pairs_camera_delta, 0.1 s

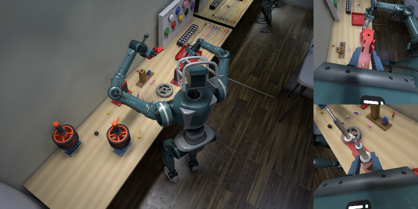R 240 -390 1930, -65 67 35, -46 -72 52, 31. L -24 -347 1460, 49 -1 87, 73 56 -40, 32. Base. Camera 1521, -1 -59 -81

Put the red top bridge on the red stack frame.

R: position x=+0 y=+2 z=+2 rotation rx=+0.1 ry=+0.0 rz=+0.0 grip=-31 | L: position x=+0 y=+0 z=-1 rotation rx=+0.2 ry=+0.1 rz=-0.1 grip=-32 | base forward=+0 left=+0 turn_left=+0.0
